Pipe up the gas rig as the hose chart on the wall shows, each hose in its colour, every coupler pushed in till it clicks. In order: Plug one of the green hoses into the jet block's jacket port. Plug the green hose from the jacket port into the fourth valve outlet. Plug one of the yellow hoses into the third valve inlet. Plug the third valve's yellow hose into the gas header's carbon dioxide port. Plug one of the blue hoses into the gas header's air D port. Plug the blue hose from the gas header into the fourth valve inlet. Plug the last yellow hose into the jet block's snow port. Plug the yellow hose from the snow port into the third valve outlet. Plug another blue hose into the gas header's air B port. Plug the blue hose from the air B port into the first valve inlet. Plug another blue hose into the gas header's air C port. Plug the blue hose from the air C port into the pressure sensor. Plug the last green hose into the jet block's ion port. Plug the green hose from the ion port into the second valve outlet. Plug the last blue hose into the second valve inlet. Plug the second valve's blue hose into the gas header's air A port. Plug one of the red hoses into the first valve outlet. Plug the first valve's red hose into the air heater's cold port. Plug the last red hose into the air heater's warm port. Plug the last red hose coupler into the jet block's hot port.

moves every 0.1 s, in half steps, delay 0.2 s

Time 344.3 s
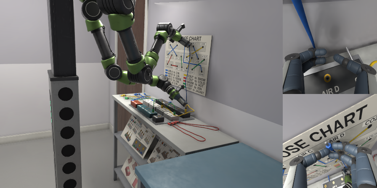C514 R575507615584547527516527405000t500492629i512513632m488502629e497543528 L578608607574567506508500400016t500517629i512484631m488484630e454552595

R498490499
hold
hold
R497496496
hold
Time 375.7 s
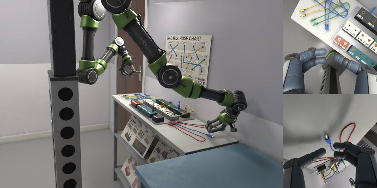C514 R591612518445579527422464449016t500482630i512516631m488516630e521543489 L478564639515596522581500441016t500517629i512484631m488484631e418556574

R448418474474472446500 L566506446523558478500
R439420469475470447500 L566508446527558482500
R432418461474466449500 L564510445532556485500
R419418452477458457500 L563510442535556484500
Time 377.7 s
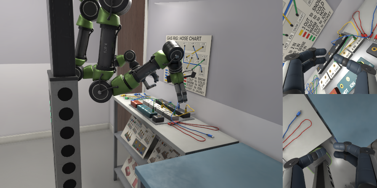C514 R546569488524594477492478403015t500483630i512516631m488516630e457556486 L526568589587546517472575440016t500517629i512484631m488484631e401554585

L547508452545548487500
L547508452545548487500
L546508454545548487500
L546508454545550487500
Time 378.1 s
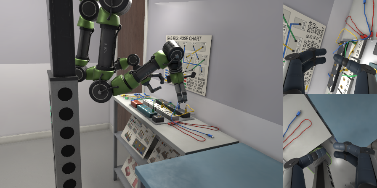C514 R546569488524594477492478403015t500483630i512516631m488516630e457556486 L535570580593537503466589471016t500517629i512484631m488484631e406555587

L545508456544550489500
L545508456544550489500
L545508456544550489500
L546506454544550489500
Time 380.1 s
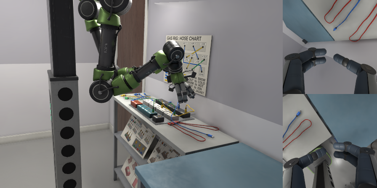C514 R546569487524594477492478403015t500483630i512516631m488516630e457556486 L573576542551562440541544580016t500517629i512484631m488484631e455552579

L506502492510510498500
hold
hold
L497498501
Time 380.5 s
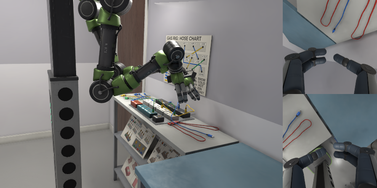C514 R546569487524594477492479403015t500483630i512516631m488516630e457556486 L578578537542570442553532578016t500517629i512484631m488484631e462549577

hold
B501497500
B503487500
B505472500
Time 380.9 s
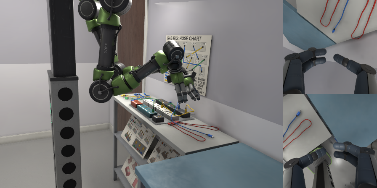C514 R546569487524594477492478403015t500483630i512516631m488516630e457556486 L578578537543570443554532578016t500517629i512484631m488484631e462549576

B508459500
B509453500
B509454499
B508462499
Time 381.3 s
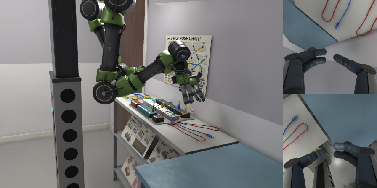C514 R553569478524594477492478403015t500483630i512516631m488516630e463556478 L584577528543570442554532578016t500517629i512484631m488484631e468549568

B505476500
hold
hold
hold
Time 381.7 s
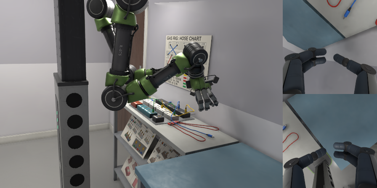C514 R563570464523595478492479403015t500483630i512516631m488516630e472556465 L594578514542570443553532578016t500517629i512484631m488484631e477549555

hold
hold
hold
hold
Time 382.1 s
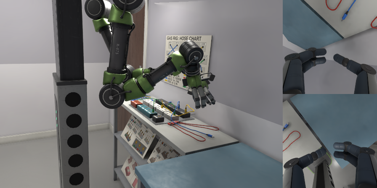C514 R561569467524594477492478403015t500483630i512516631m488516630e472556465 L592578517543570442554532578016t500517629i512484631m488484631e477549556

hold
hold
hold
hold
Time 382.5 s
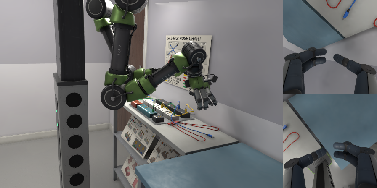C514 R562569466524594477492479403015t500483630i512516631m488516630e473556465 L593578516542570443554532578016t500517629i512484631m488484631e477549555

hold
hold
L498530499
L497564501
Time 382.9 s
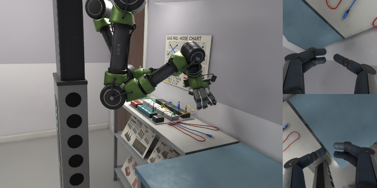C514 R562569466524594477492478403015t500483630i512516631m488516630e472556465 L593578516542570442554532578016t500517629i512484631m488484631e477549555

L496602500
L496624498501498498500
L496636498503498499500
L496636498
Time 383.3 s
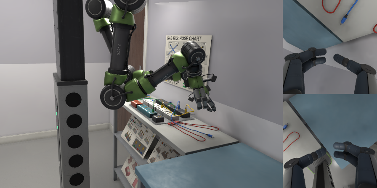C514 R562569466524594477492478403015t500483630i512516631m488516630e472556465 L593589516542570442554532578016t500517629i512484631m488484631e476549555

L496616498503498499500
L496592500
L497556501
hold
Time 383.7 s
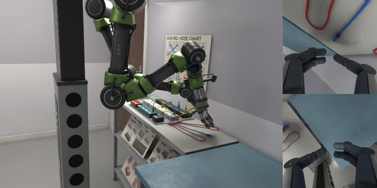C514 R562569466524594477492478403015t500483630i512516631m488516630e472556465 L593610515543571444553531579016t500517629i512484631m488484631e477549555

hold
L497500501
hold
hold
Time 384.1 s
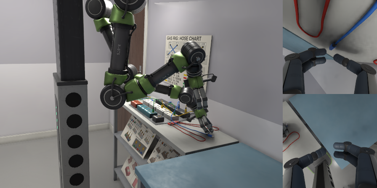C514 R562569466524594477492478403015t500483630i512516631m488516630e472556465 L593615516543571444553530579016t500517629i512484631m488484631e479548554

L495508502501494498500
L493518505501488498500
L493526505
L495524502
L497516501
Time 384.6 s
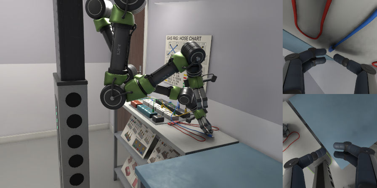C514 R562569466524594477492478403015t500483630i512516631m488516630e472556465 L593617516546571446550530581016t500517629i512484631m488484631e478548554

hold
L497502501
hold
hold
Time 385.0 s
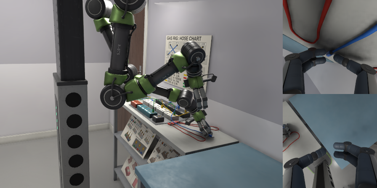C514 R562569466524594477492478403015t500483630i512516631m488516630e472556465 L593620516547571447549530582016t500517629i512484631m488484631e479548554

Lt500495500i500505500m500505500
L497502501
Lt500495500i500505500m500505500
L497502501t500495500i500505500m500505500
Lt500495500i500505500m500505500
Lt500501500i500501500m500505500
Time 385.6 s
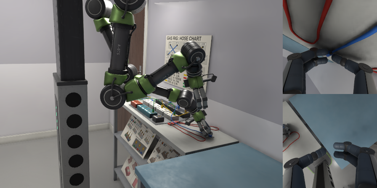C514 R561569466524594477492479403015t500483630i512516631m488516630e472556465 L592620516547571447549530582006t500511629i512487631m488489631e479548554

Lt500499499i500502499m500501499
Lt500497498i500503498m500501499
Lt500494497i500505498m500501498
hold
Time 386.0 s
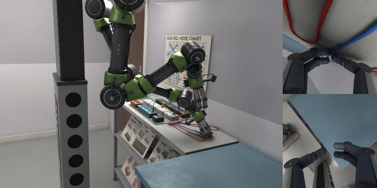C514 R562569466524594477492478403015t500483630i512516631m488516630e473556465 L592620516547571447549530582003t500511629i512487631m488493630e479548554

L497502501m500502499
hold
L497494501
L497486501t500497499
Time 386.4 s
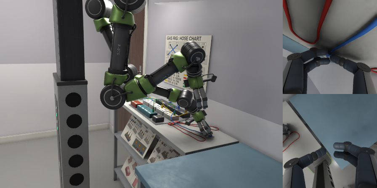C514 R562569466524594477492478403015t500483630i512516631m488516630e473556465 L592620516547571447549530582001t500508628i512487631m488494629e479548554

L497474501i500507497
L498466499t500499499i500506497m500499500
L497472501t500500501i500505497m500498501
hold
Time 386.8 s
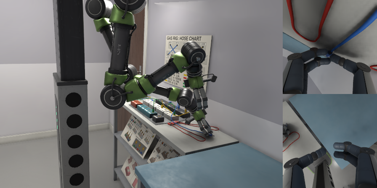C514 R562569466524594477492478403015t500483630i512516631m488516630e473556465 L592618516547571447548530582000t500508629i512487632m488495629e478548554

Lt500499500
Li500504498
hold
hold
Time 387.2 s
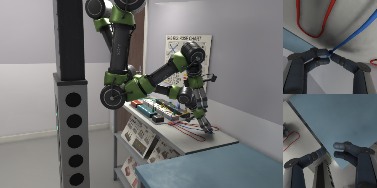C514 R562569466524594477492479403015t500483630i512516631m488516630e472556465 L592615516547571447549530582002t500510630i512487631m488493630e477549554

L496478503489502503500t500496497i500506497m500501499
L492458507480500508500t500493495i500508496m500504498
L483434516472486511500t500491494i500509495m500505497
L472426524470468514500t500493496
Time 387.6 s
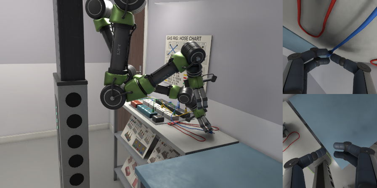C514 R562569466524594477492479403015t500483630i512516631m488516630e472556465 L592614516546570445549532581002t500509629i512488631m488494629e477549554

L465430529469454516500i500510494
L461442532469446516500t500492495i500512493m500503498
L465454534468444515500t500491494i500514492m500504498
L470462536467444517500t500489493i500515491m500505497
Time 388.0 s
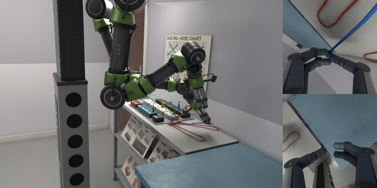C514 R562569466524594477492479403015t500483630i512516631m488516630e472556465 L588602521552563443527551582000t500507628i512487631m488497627e470552558

L476468539464446518500t500487492i500517490m500506497
L479470541462448517500t500486490i500518488m500507496
L483472543461448516500t500490493i500516490m500504497
L486474545461448516500t500493496i500514492m500501499
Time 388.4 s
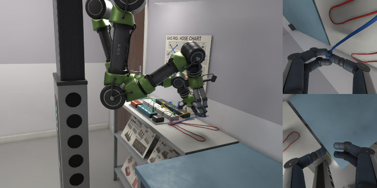C514 R562569466524594477492479403015t500483630i512516631m488516630e473556465 L584597526562559449500566575000t500507628i512487632m488499627e465554559

L490478546460450518500t500496498i500512493m500499500
L492478547460450518500
L495478549460450518500
L495480549461450518500
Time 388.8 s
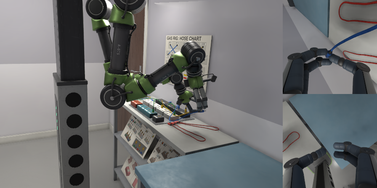C514 R562569466524594477492478403015t500483630i512516631m488516630e473556465 L582592534572554457471581552000t500507628i512487632m488498627e462555562

L497480550461450518500
L498480553460450520500
L500480554459450519500
L500480554459452519500
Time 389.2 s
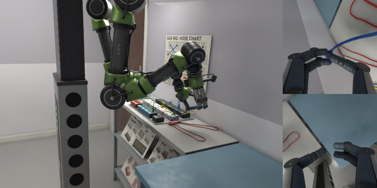C514 R562569466524594477492478403015t500483630i512516631m488516630e473556465 L582589542577553465454585526000t500507628i512487632m488498627e461555563

L500482554459452519500
L497482555459454519500
L497482555458454521500
L494482555458454521500t500495499i500512492m500501500
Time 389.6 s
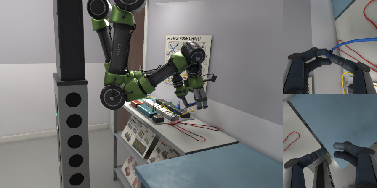C514 R562569466524594477492478403015t500483630i512516631m488516630e472556465 L582586551580555475442581491000t500507628i512488632m488498627e462555565

L490484555457454523500
L485486555455456522500
L481488555454458524500
L476490555454458524500
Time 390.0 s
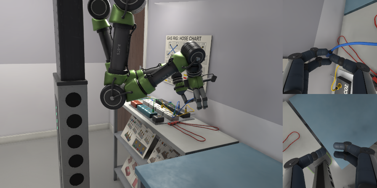C514 R562569466524594477492478403015t500483630i512516631m488516630e472556465 L582584560578559482439567457000t500507629i512488631m488498628e464554567

L470492554453460526500
L464494553452460525500
L457496554450462524500
L448500554450464524500
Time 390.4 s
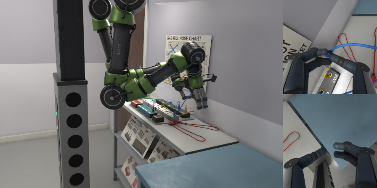C514 R562569466524594477492478403015t500483630i512516631m488516630e472556465 L578583569574565483445543428000t500507629i512488632m488498628e464554570

L435504557449466526500
L424506558447470525500
L407510556450474524500
L392512553456478520500t500493497i500514491m500502499
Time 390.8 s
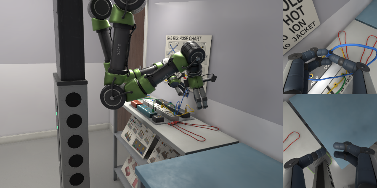C514 R562569466524594477492478403015t500483630i512516631m488516630e472556465 L569583578568570479458513410000t500507629i512487632m488498628e460555573

L382516543469482511500t500492495i500515490m500504498
L378524532484486505500t500490494i500517489m500505497
L390548518492490503500t500488492i500518487m500506496
L411572506495496502500t500487491i500520486m500507495
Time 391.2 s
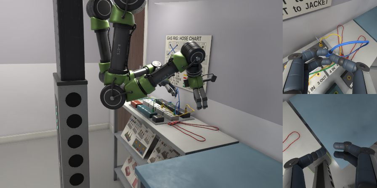C514 R562569466524594477492478403015t500483630i512516631m488516630e472556465 L552585587564571470470487405000t500507629i512487632m488499628e452556572

L446582500494500504500t500485489i500521484m500508494
L475574496493502505500t500488493i500519487m500505497
L494548499t500492496i500516489m500502499
L498526499t500496499i500514491m500499500
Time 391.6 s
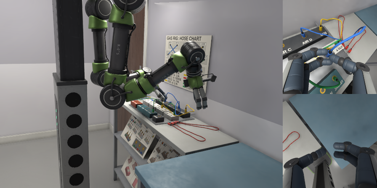C514 R561569466524594477492478403015t500483630i512516631m488516630e473556465 L538596588564570469473483405000t500507629i512487632m488500627e442557566

Li500514490
hold
Lt500491494i500511495m500502499
hold
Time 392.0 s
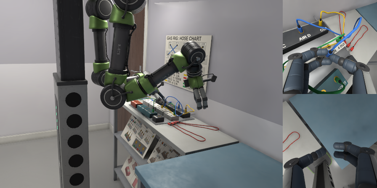C514 R562569466524594477492478403015t500483630i512516631m488516630e473556465 L538601588563571467472481406000t500507629i512487632m488499628e442557567

hold
hold
hold
hold
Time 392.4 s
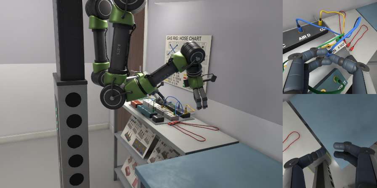C514 R561569466524594477492478403015t500483630i512516631m488516630e473556465 L538601588563571468472481406000t500507629i512487633m488499628e442557567

L506502492
L516506486
L524510479
L528514476
L529518474
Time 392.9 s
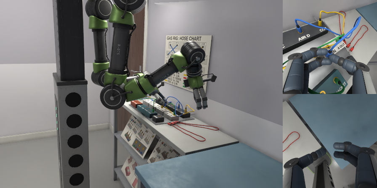C514 R561569466524594477492478403015t500483630i512516631m488516630e473556465 L539601587563571468473481406000t500507629i512487633m488499628e443557567

L526522475
L519522480
L513520488
L513514497
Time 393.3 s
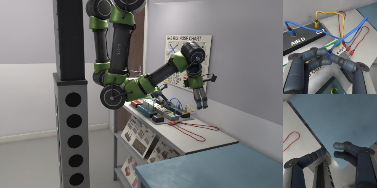C514 R562569466524594477492478403015t500483630i512516631m488516630e473556465 L544604583563571467472481406000t500507629i512487633m488499628e444557568

L518506505
L522502509
L523498512
L523498512
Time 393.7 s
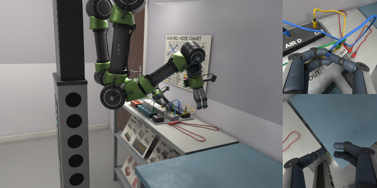C514 R561569466524594477492478403015t500483630i512516631m488516630e473556465 L547607582563571468472481406000t500507629i512487633m488499628e447557570

L521498511
hold
hold
L496500498
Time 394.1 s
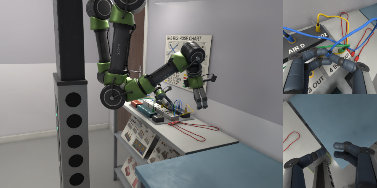C514 R562569466524594477492478403015t500483630i512516631m488516630e473556465 L551607584563571467472481406000t500507629i512487633m488499628e450557571

L489498495
L486498493
L483498494
L483498494
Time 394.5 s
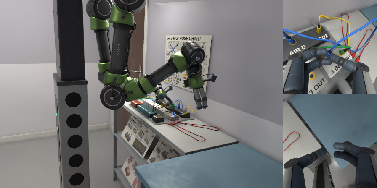C514 R561569466524594477492478403015t500483630i512516631m488516630e472556465 L551607584563571468472481406000t500507629i512487633m488499628e450557571

L483498494
L482492495
L482484500
L478480507
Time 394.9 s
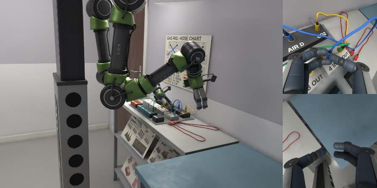C514 R561569466524594477492478403015t500483630i512516631m488516630e473556465 L548607583563571468473481406000t500507629i512487633m488499628e447557570

L473478513
L470482514
L474488511
L483494507
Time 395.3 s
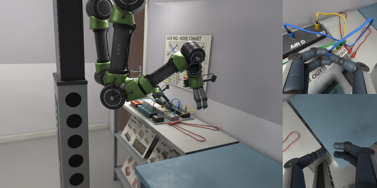C514 R561569466524594477492478403015t500483630i512516631m488516630e473556465 L545604584563571468473481406000t500507629i512487633m488499628e445557569

L491496504
hold
hold
L498498499
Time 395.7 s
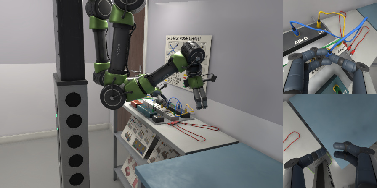C514 R561569466524594477492478403015t500483630i512516631m488516630e473556465 L542603586563571467472481406000t500507629i512487633m488499628e444557568

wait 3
L506500492
L515500483
L523500478
L526500475
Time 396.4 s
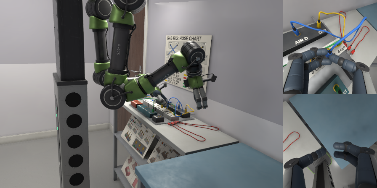C514 R561569466524594477492478403015t500483630i512516631m488516630e473556465 L542603585563571468472481406000t500507629i512487633m488499628e444557568

L526500475
L525502477
L528504485
L529508497
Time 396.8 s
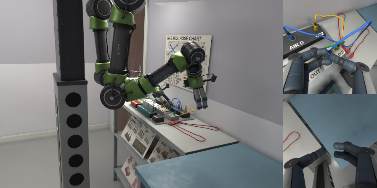C514 R562569466524594477492478403015t500483630i512516631m488516630e473556465 L547603582563571468473481406000t500507629i512487633m488499628e446557569

L521512502
L513514502
L502514501
L498512499
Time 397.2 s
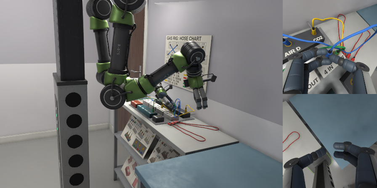C514 R561569466524594477492478403015t500483630i512516631m488516630e473556465 L551605580563571467472481406000t500507629i512487633m488499628e449557570

L488508496
L481504493
L474502489
L471500487
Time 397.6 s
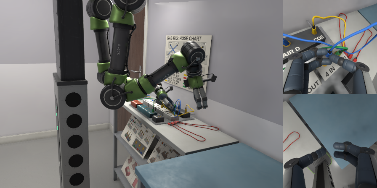C514 R561569466524594477492478403015t500483630i512516631m488516630e472556465 L551607580563571467472481406000t500507629i512487633m488499628e448557570

L468500488
L468498493
L467498494
L467498494
